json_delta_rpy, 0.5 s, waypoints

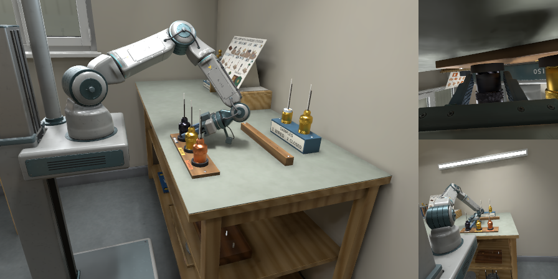R 396 16 39, -83 36 -42, -40 -92 0, 51. Base. Camera 156 -950 432, 30 87 -39, 95 -32 2

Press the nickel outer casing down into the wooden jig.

{"arm": {"position": {"x": 0.0, "y": 0.0, "z": 2.1}, "rotation": {"roll": -0.3, "pitch": -0.2, "yaw": 0.0}, "grip": 0.27}}
